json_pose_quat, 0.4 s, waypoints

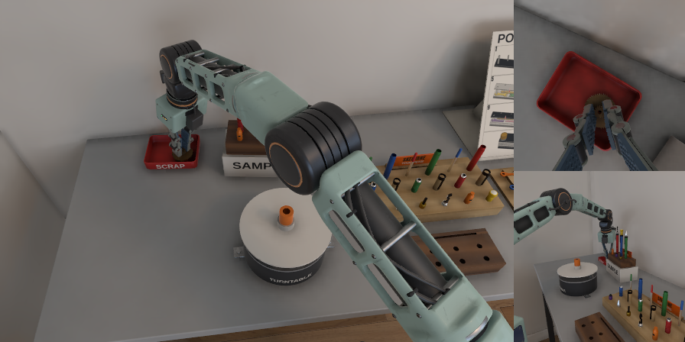R 771 -118 40, 27 1 -96, 0 -100 -1, 14. Base. Camera 183 225 695, 45 -47 -76, -73 -68 -2
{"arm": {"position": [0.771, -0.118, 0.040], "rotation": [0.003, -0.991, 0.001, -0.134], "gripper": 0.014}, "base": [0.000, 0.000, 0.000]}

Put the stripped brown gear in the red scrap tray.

{"arm": {"position": [0.771, -0.117, 0.033], "gripper": 0.029}}
